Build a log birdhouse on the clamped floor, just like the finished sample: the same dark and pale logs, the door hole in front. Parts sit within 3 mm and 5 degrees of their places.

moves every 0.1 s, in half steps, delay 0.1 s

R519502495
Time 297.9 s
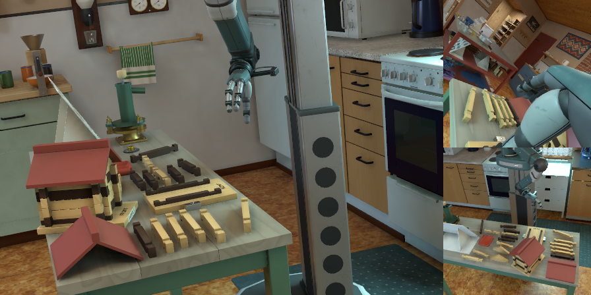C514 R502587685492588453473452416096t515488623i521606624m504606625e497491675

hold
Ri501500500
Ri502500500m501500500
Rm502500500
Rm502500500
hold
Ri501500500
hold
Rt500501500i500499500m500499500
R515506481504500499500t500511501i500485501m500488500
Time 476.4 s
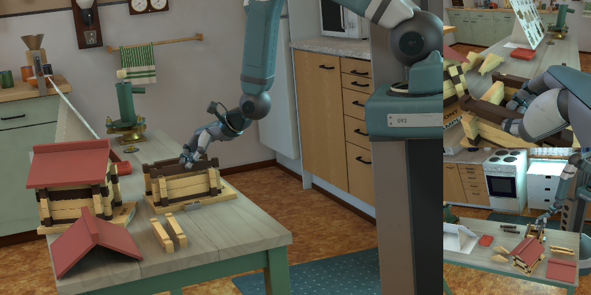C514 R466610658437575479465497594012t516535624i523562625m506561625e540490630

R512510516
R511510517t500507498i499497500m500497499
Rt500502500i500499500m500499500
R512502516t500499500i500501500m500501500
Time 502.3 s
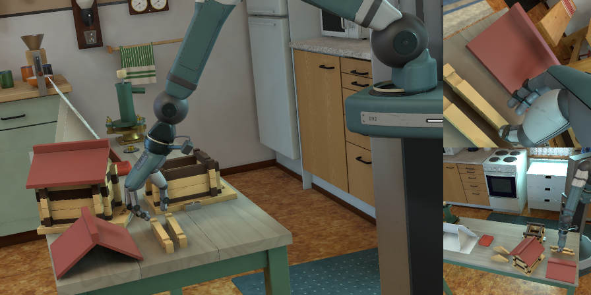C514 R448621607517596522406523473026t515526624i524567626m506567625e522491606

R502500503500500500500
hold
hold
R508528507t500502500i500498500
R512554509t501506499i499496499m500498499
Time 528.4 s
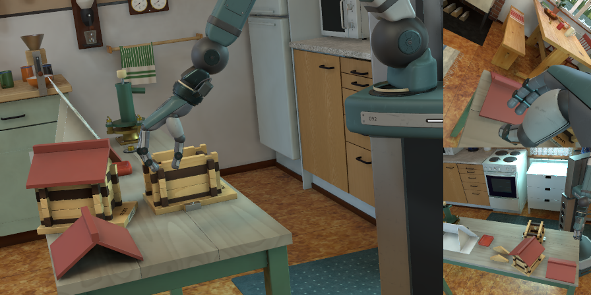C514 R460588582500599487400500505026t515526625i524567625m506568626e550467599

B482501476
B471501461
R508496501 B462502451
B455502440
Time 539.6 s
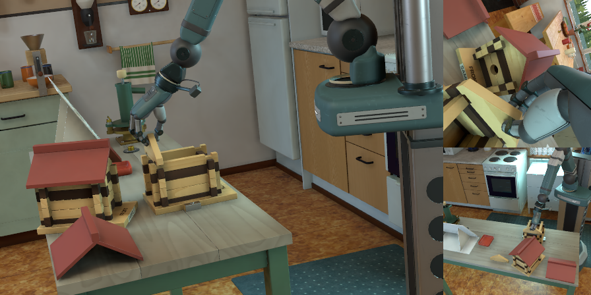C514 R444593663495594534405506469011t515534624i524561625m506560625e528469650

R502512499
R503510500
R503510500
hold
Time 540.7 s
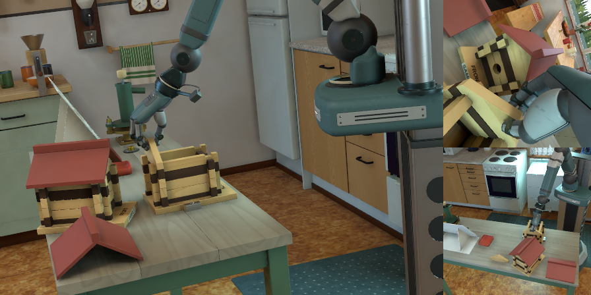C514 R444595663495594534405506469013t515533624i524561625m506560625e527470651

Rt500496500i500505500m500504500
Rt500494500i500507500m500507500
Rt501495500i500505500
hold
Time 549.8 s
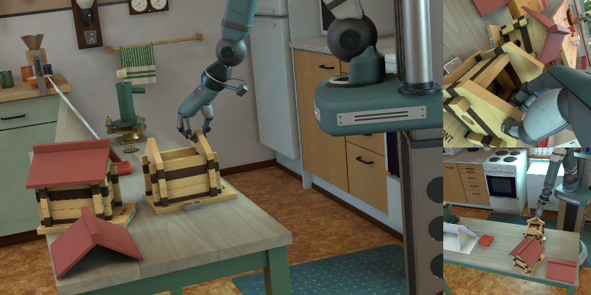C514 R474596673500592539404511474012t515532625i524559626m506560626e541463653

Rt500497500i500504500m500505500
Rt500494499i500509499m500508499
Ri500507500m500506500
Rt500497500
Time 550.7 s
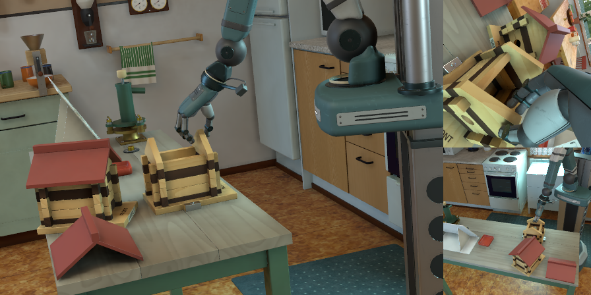C514 R474595673500592539404511474026t515526625i524567626m506567625e542462653

R494440495
R472438484494498499500
R443456466490498497500
R417478445488498497500
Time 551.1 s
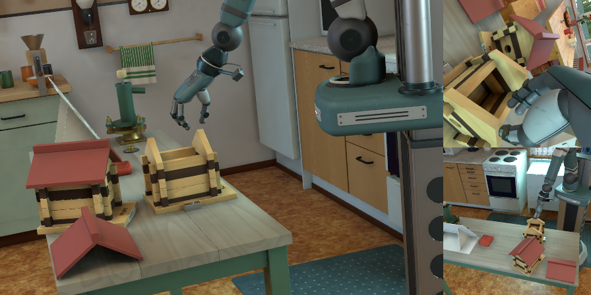C514 R469583670500593537404510473026t515526624i524567626m506567625e550460649

R404502425486496495500
R403516414486496495500
R408524404486496498500
R413526398486498498500
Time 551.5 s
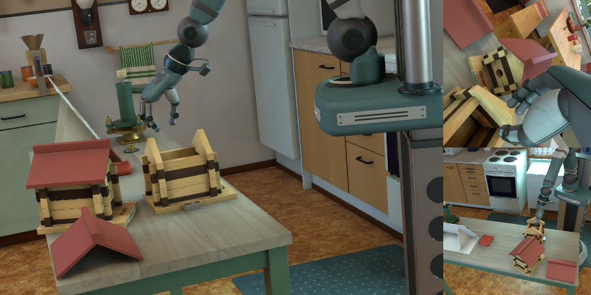C514 R449584655503596528405511470026t515526624i524567626m506567625e535465647

R420528390486498495500
R426528385488498494500
R432526380489498496500
R440526377489498496500
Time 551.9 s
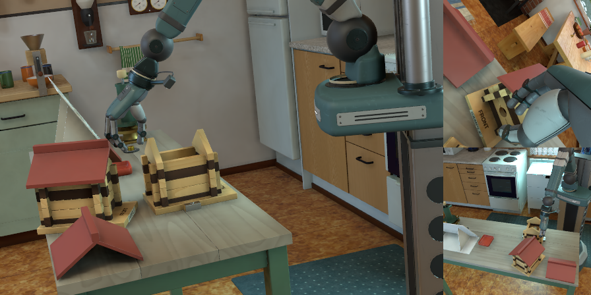C514 R432589633507598519406513468026t515526624i524567626m506567625e521474639

R446526372489498496500
R452528370491498495500
R459532372492498496500
R467540376492498496500
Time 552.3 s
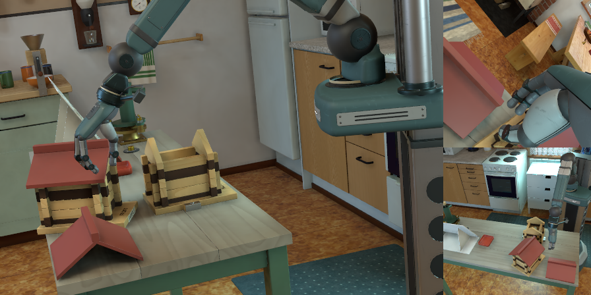C514 R420594608511599513407515465026t515526624i524567626m506567625e510485629

R478548393493498498500
R490554425496500498500
R498544456
R504524479
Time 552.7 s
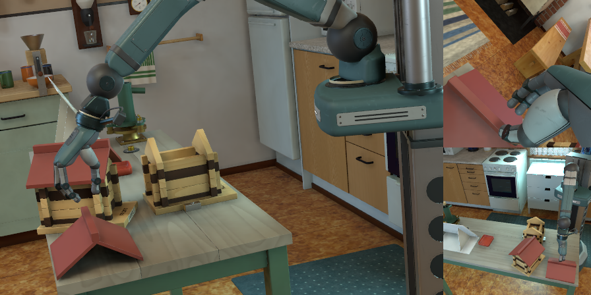C514 R415604590514599509408517464026t515526624i524567626m506567625e504496622

hold
hold
hold
hold
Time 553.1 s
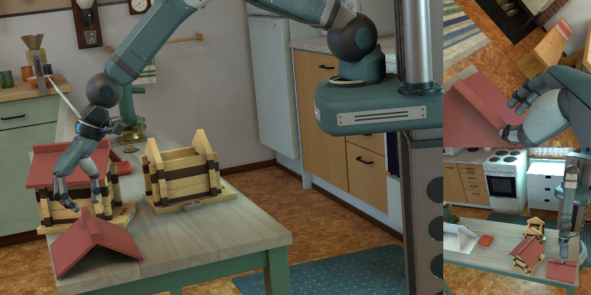C514 R415606589514599508408516464026t515526624i524567626m506567625e504497621

hold
R505500494
R505500491500500500500
R505500491
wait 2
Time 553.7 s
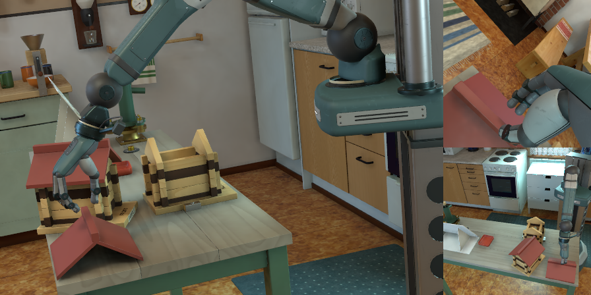C514 R415606588514599508408516463026t515526624i524567626m506567625e504497621

R508524501500502500500
R509546505500504500500t500505500i500494500m500495500
R508552504
R506546498i500494500m500494500
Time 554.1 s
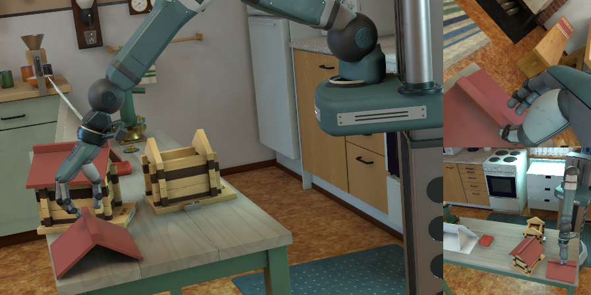C514 R416612590514599508408516465021t515528624i524565626m506565626e502500621

R505528496t500504500i500494500m500494500
Rt500504500i500499500m500494500
Rt500499500i500500499m500494499
R506500495t500504499i499495499m500498499
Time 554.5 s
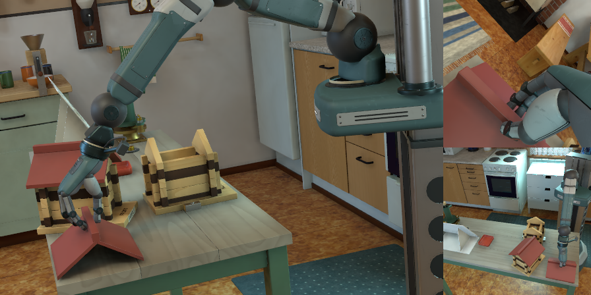C514 R416616590514599508408516465014t515531625i524561626m506560626e501502621

Rt501512496i499492498m500495497
Rt502519494i498490497m500493496
R506494495t502519493i498490496
R505466496t502519494m499492497
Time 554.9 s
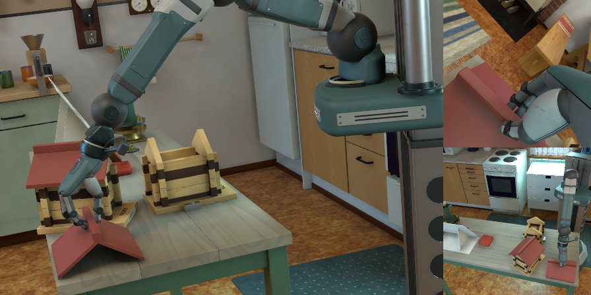C514 R416616590514599508408516465012t516532624i524559626m507558625e501502621

R503430498
R502400503500502500500m499492496
R503382508498504501500i498489497
R501374517498508501500
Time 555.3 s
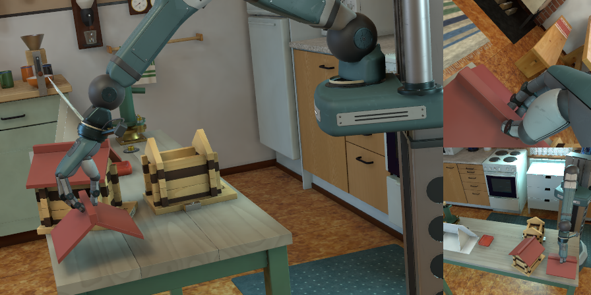C514 R416601591514599507407516466011t515533624i524559626m506559626e507491623

R499370528498510501500
R497372545497516500500
R497378561496520501500
R497392578494524502500
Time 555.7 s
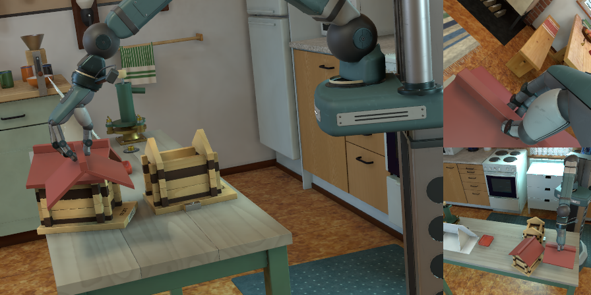C514 R414574599514599504404514474011t515533624i523559626m506559625e516479630

R498404595494528502500
R502424613492534503500
R505442623491538505500
R511462631492540506500
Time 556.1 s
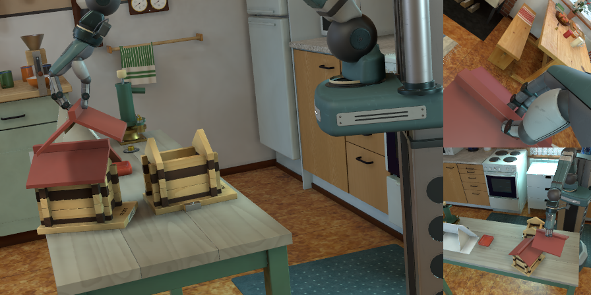C514 R414555620511599495401511495011t515533624i523559626m506559625e525471639

R518476638491540507500
R525492640491542507500
R531502641491542507500
R536514641491542507500
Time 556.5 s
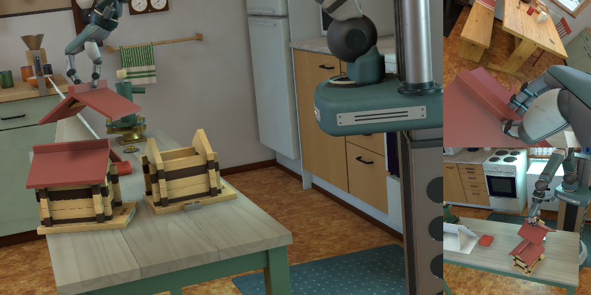C514 R417551648503599485403506525011t515533624i523559626m506559625e532467648

R542522639491542507500
R550530636492542509500
R559534634490542510500
R565538632491542512500
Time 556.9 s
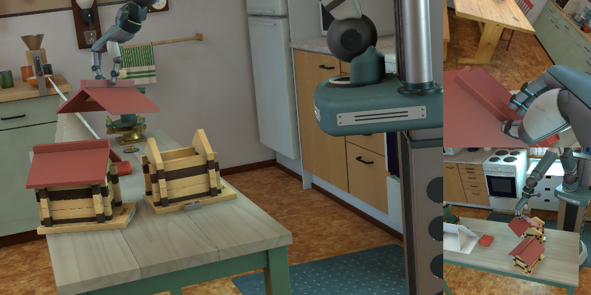C514 R425556675491597479415504553011t515533624i523559626m506559625e537465654

R569544628491542512500
R576552624493540511500
R579558618493540511500
R583566610493540511500
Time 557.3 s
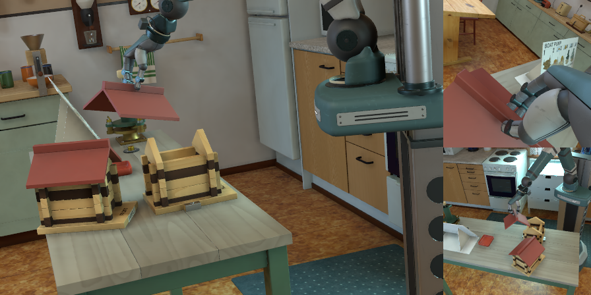C514 R438565699477595478435502576011t515533624i523559626m506559625e540464661

R585574603494538512500
R582588593494534512500
R579600583496530511500
R567610567496524508500
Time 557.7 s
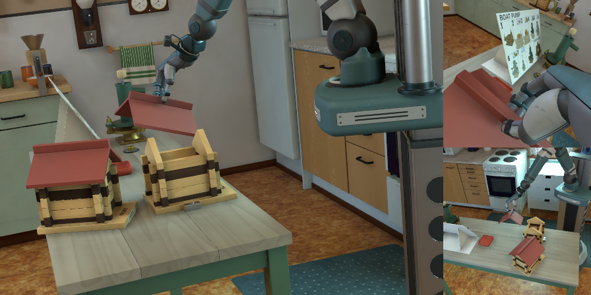C514 R452581718463591481457501590011t515533624i523559626m506559625e537469670

R554614549498518507500
R536602533498510504500
R520584520500504503500
R498558507500500503500
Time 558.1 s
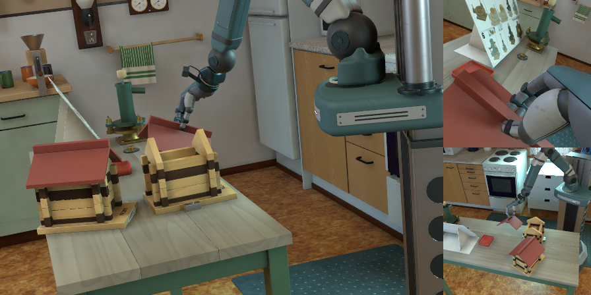C514 R460603726458589484468501595011t515533624i523559626m506559625e528479682

R479540496498498504500
R471530492495498504500
R471530492495498504500t501517494i499488495m500492497
R475530494495498504500
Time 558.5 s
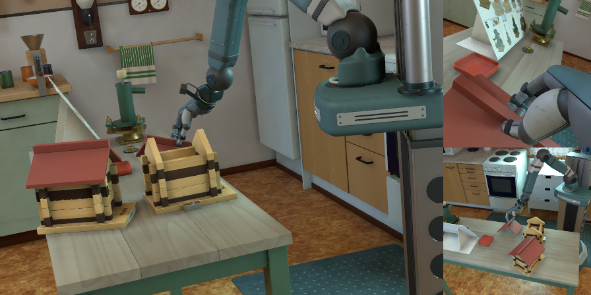C514 R454611724456588482467503594011t515533624i523559626m506558625e521486684

R479528496
R489520499i497490496m499493497
R498506501
R512476509498502501500
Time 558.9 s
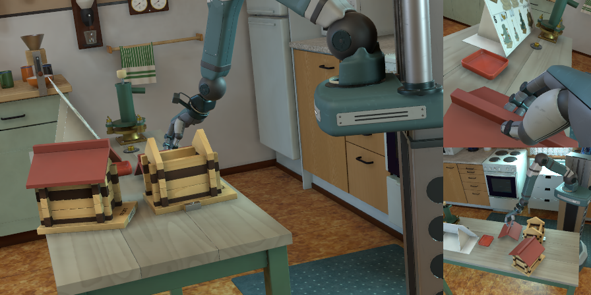C514 R449616722456587480466504594011t515532624i524557625m506558625e518490684

R526446520498506501500
R556424540498512501500t503519494
R584416556497518500500
R600416564496522498500
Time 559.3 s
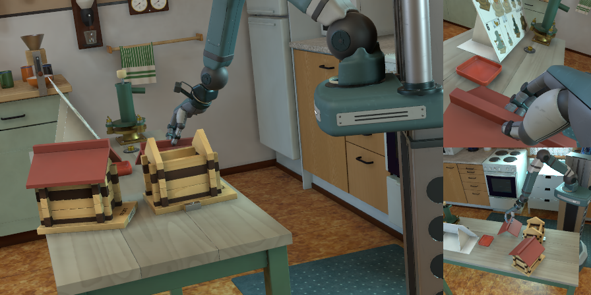C514 R456604727454587483472505596011t514532624i523557625m506558625e529479682

R609420565496524498500
R613422561496524498500
R617422556496524498500
R620422551496524498500
